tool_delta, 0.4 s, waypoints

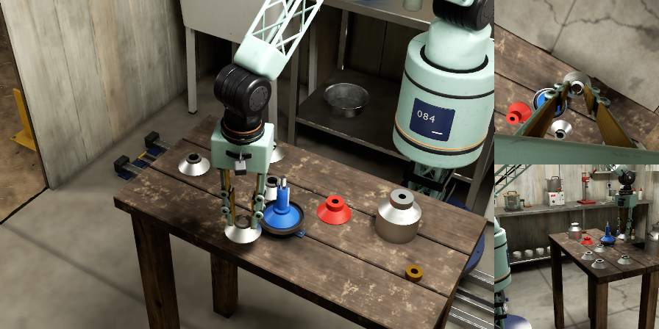R -14 1028 1060, -1 100 0, -98 0 20, 41. Camera 1124, 0 64 77, 100 0 0

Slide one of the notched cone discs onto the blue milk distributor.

R478479398501499564492
